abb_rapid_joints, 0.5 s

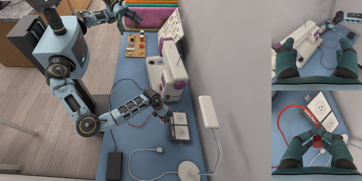R joints 61 56 -65 91 52 -72 81, 603 -346 132, 45 -15 -88, 60 -68 42, 0, tips 20 -4 131, 19 6 131, -19 18 131, -19 -16 131. L joints 59 48 -19 138 -100 83 -66, 416 87 448, 57 -65 -50, -76 -65 -2, 112, tips 19 66 131, 19 -66 131, -19 -66 131, -19 66 131. Torso joints 671. Base. Camera 429 -621 867, 0 54 -84, 100 -3 -2
T_ROB_R: MoveAbsJ [60.6,56.0,-64.9,91.2,51.8,-72.5,80.7], vmax, fine, tool0;
T_ROB_R: g_MoveTo 0.0;
T_ROB_R: Set_thumb [20.1,-4.1,130.6];
T_ROB_R: Set_index [18.6,6.2,130.6];
T_ROB_R: Set_middle [-18.6,18.5,130.6];
T_ROB_R: Set_ring [-18.6,-16.2,130.9];
T_ROB_L: MoveAbsJ [58.8,47.7,-19.0,137.7,-99.6,83.1,-65.9], vmax, fine, tool0;
T_ROB_L: g_MoveTo 111.7;
T_ROB_L: Set_thumb [18.6,66.1,131.0];
T_ROB_L: Set_index [18.6,-66.2,131.0];
T_ROB_L: Set_middle [-18.6,-66.2,131.0];
T_ROB_L: Set_ring [-18.6,66.1,131.0];
Set_torso [670.6];
Set_base [0.0,0.0,0.0];

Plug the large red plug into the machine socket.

T_ROB_R: MoveAbsJ [49.1,61.5,-58.6,103.0,25.8,-54.9,120.2], vmax, fine, tool0;
T_ROB_R: Set_thumb [18.1,30.8,101.7];
T_ROB_R: Set_index [18.6,-39.6,82.7];
T_ROB_R: Set_middle [-18.6,-30.4,88.6];
T_ROB_R: Set_ring [-18.6,32.7,87.9];
T_ROB_L: MoveAbsJ [58.8,47.7,-19.1,137.7,-99.7,83.1,-65.9], vmax, fine, tool0;
